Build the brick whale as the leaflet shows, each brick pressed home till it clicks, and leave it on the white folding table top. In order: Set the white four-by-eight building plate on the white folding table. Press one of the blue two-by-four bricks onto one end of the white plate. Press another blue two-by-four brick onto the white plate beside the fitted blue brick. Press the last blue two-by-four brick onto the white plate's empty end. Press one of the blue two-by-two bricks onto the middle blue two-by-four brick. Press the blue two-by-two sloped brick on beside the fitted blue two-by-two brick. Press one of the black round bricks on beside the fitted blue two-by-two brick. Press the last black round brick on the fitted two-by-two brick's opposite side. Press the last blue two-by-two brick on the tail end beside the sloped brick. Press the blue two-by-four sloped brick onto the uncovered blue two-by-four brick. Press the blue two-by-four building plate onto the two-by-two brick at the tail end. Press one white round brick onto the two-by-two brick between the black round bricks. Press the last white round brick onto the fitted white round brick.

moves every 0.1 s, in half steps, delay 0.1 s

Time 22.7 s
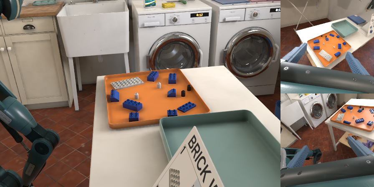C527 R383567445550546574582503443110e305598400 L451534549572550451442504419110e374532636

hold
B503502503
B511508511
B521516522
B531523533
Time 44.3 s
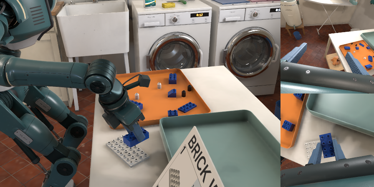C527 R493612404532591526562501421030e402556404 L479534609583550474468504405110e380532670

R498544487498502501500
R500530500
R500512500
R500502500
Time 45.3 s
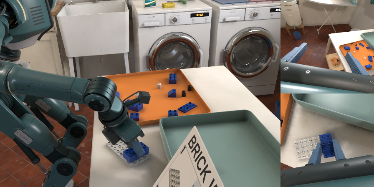C527 R493620401532591525561501420030e403559405 L479534609583550474468504405110e380532670

R502504499
R500506500
R498508501
hold
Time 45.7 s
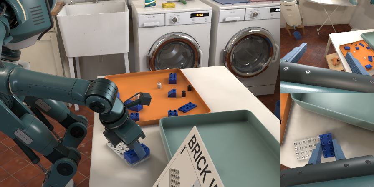C527 R493621401532591525561501420030e404559406 L479534609583550474468504405110e380532670

hold
R498516501
R498530501499500503500
R497540502497500507500
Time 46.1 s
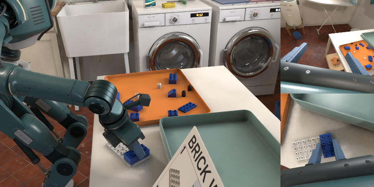C527 R493621401533591525560500420030e404560406 L478534609583549474468504405110e380532670

R495548503
R495544503
R495542503
R497528502501500504500
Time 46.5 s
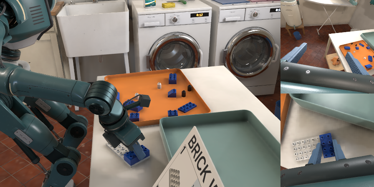C527 R493622401533591525560500420030e404560406 L478534610583549474468504405110e380532670

R498512501
R500510500501500502500
hold
hold
hold
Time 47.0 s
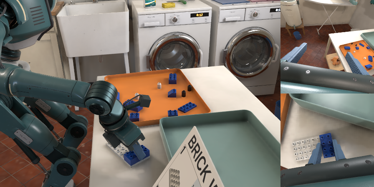C527 R493622401533591525560500420030e404560406 L478534609583550474468504405110e380532670

R498504501
R498500501501500502510
hold
hold
hold
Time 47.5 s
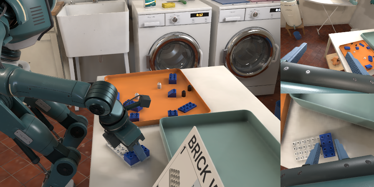C527 R493622401532591525560501420040e404560406 L479534609583550474468504405110e380532670

hold
hold
R501468502
R503440508500502500500
R512440535500508500500
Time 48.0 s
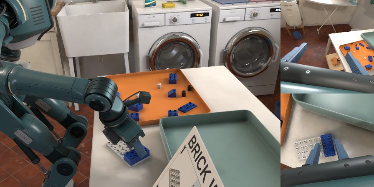C527 R493617401532591525560501420040e403559405 L479534609583550475468504405110e380532670

R522460567500512500540
R530480589499516498540
R530496596501518497540
R530502601501518497533
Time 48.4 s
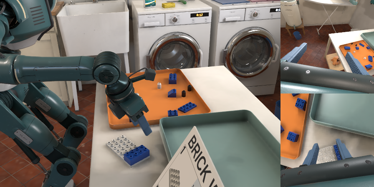C527 R498610416535591522552500415054e403557405 L479534609583550475468504405110e380532670

R531502598501518497500
R531502602501520497500
R531502602502520499500e545520523
R531502598502518499500
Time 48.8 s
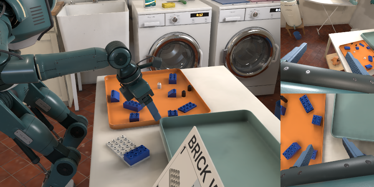C527 R504611438539591517540500408082e410561408 L479534609583550475468504405110e380531670

R531502598501518497500
R530504601501520497500
R530502601501520497500
R530502601501518497500
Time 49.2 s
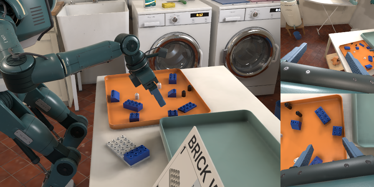C527 R511612460542590512526500403082e421567415 L479534609583550475468504405110e380531670

R531502598501518497500
R529502599501518497500
R529500599501518497500
R529502599501518497500
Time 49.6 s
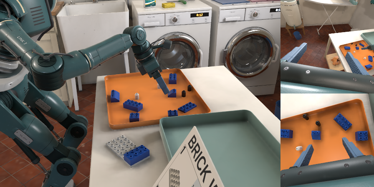C527 R517612481544590506513500401082e434572429 L479534609583550475468504405110e380531670

R530502601501518497500
R530502601499518498500
R529500599499518498500
R529502599501518497500
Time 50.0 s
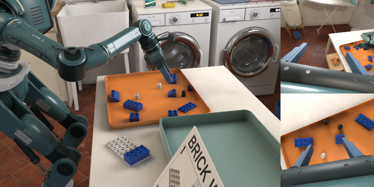C527 R524613503545589500499500400082e446574447 L479534609583550475468504405110e380531670

R527504593501518497500
R521516573499514498500
R513526547499508498500
R506520520
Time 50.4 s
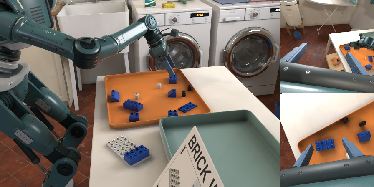C527 R529615521545589494487499401082e453573468 L479534609583550475468504405110e380531670

R502508506502500499500
hold
hold
R500514500
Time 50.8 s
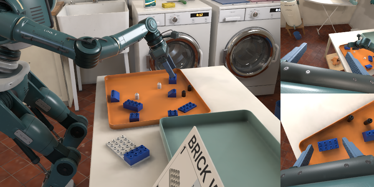C527 R529617522546589494487500401082e453574471 L479534609583550474468504405110e380532670

R501530502
R501534502
R500528500
R500516500
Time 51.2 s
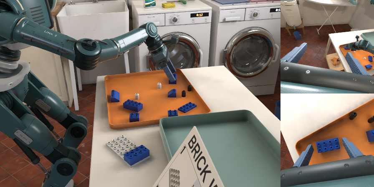C527 R530622523546589494487500401082e452575472 L479534609583550474468504405110e380532670

R500506500
hold
R500500500500500500460
R500500500500500500460
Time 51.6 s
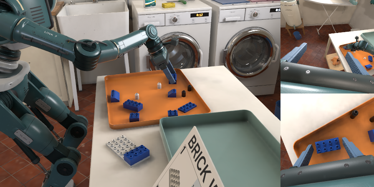C527 R530624523546589494487500401081e452576472 L479534609583550474468504405110e380532670

R500500500500500500460
R500500500500500500460
R500500500500500500490
R500500500500500500490
R500500500500500500490
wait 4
R500470500
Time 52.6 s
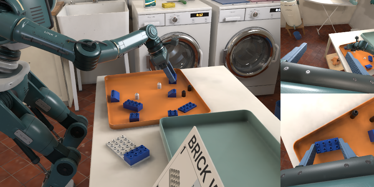C527 R530624522546589494487500401063e452576472 L479534609583550474468504405110e380532670

R498440497
R492428474500504500500
R481438448500510500500
R472464424501516502500
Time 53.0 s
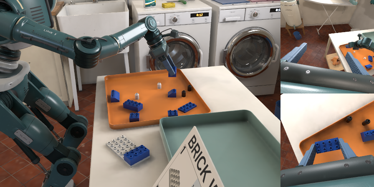C527 R529614520546588493486500401063e453573469 L479534609583550474468504405110e380532670

R467488406501520502500
R464500398500520500500
R463504397498520501500
R463502397499520503500
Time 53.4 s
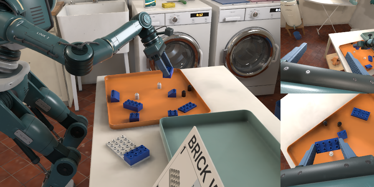C527 R522609502545588488473501404063e449573453 L479534609583550474468504405110e380532670

R462502400501520502500
R464502398500520500500
R464502398500520500500
R462500400500520500500
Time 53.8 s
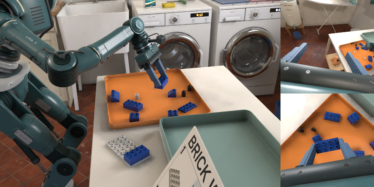C527 R514609480543589482459501409063e440574437 L479534609583550474468504405110e380532670

R462500400500520500500
R464500398500520500500
R463502397499522503500
R464500398501520502500
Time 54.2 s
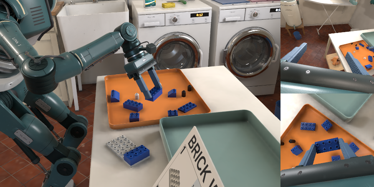C527 R506609458540589476446501416063e428572423 L479534609583550474468504405110e380532670

R464500398500520500500
R462500400500520500500
R462500400500520500500
R462500400498520501500
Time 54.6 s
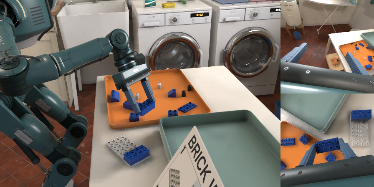C527 R498609436535589470434501425063e416567412 L479534609583550474468504405110e380532670

R462502400498520501500
R464506401500520500500
R468510411500518500500
R479524444500510500500
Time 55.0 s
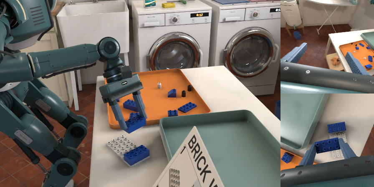C527 R490609414530589465423501436063e404560406 L479534609583550474468504405110e380532670

R492536478500504500500
R498530494
R500512500
hold
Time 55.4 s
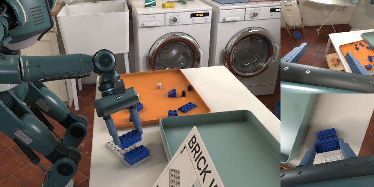C527 R487615407528589464420501440063e401558405 L479534609583550474468504405110e380532670

hold
hold
R500510500
R500520500500498500500
R499524498
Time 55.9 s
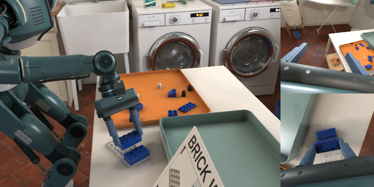C527 R487616407528589464420501440063e401559405 L479534609583550474468504405110e380532670

R501520497
R502516499
R502512499
R500508500
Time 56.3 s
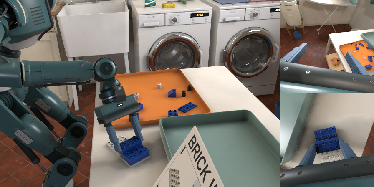C527 R488621406528589464420501439063e401560405 L479534609583550474468504405110e380532670

R500506500
R500504500
R500502500
hold
hold
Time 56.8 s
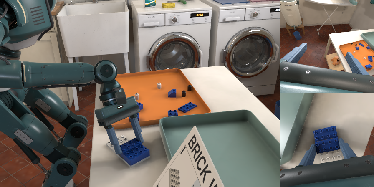C527 R488622406528589464421501439063e401560405 L479534609583550474468504405110e380532670

R500500500
R500498500
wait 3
R502500499
R502504499
R500508500
R497518502501500502500
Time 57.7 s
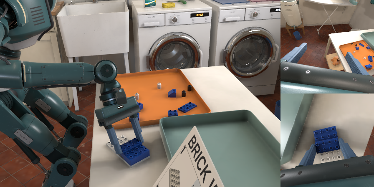C527 R488622406529589464421501439063e401560405 L479534609583550474468504405110e380532670

R495532503503500505500
R494542502506500505500
R492550503508500504500
R492552503
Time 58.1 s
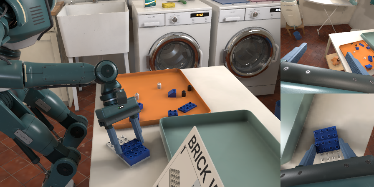C527 R488622406528589463421500439063e402561405 L478534610583549474468504405110e380532670

R492548503
R494534502505500507500
R496520501503500505500
R496516501502500503500
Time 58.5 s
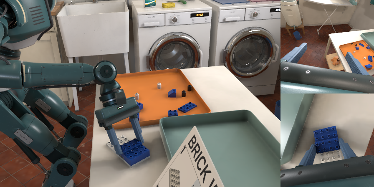C527 R488622406529588464421501439063e401561405 L478534609583549474468504405110e380532670

hold
hold
hold
R497502499
R496490501
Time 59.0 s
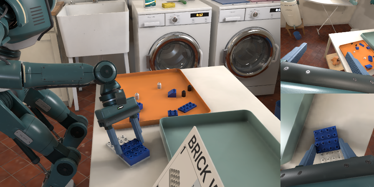C527 R488622406529588464421501439063e401561405 L478534609583550474468504405110e380532670

R497488502
R498492504
hold
R498502501
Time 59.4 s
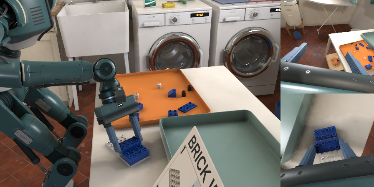C527 R487620407528589465421501439063e401560405 L479534609583550474468504405110e380532670

hold
hold
hold
R502502496
R504502495
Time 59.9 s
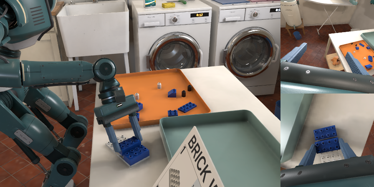C527 R487621407528589465421501439063e401560405 L479534609583550474468504405110e380532670

R502502496
R500504500
R500506500
R500508500
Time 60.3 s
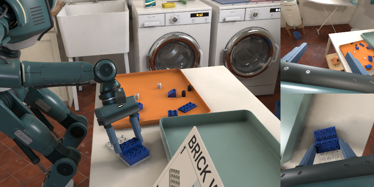C527 R487621406528589464420501439063e401560405 L479534609583550474468504405110e380532670

R500506500
hold
hold
R498518501501498502500
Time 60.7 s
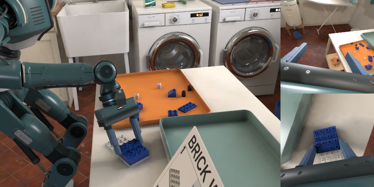C527 R487622406528589464420501439063e401560405 L479534609583550474468504405110e380532670

R497532502503498505500
R495542503
R493548505506500508500
R493546505
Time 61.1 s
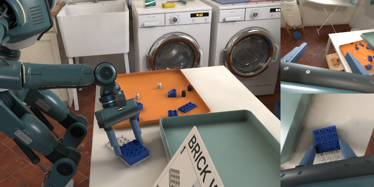C527 R487623406529589464421501439063e401561405 L478534609583549474468504405110e380532670

R493544505
R495530503503500505500
R497514502502500503500
R498512501
